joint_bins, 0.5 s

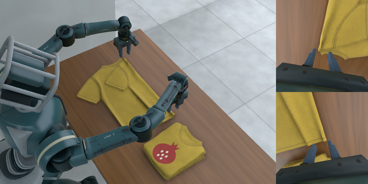R joints 97 18 -98 44 99 -90 -60, 628 -191 874, 0 1 -100, 100 -8 0, 38. L joints 98 22 -103 41 -77 89 -73, 634 252 873, 1 -1 -100, -100 3 -1, 38. Torso joints 267. Base. Camera -72 -831 2132, 38 50 -78, 83 -56 4

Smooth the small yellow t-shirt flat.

142 150 122 178 136 127 199 95 148 157 122 196 134 127 137 95 128 128 128 128
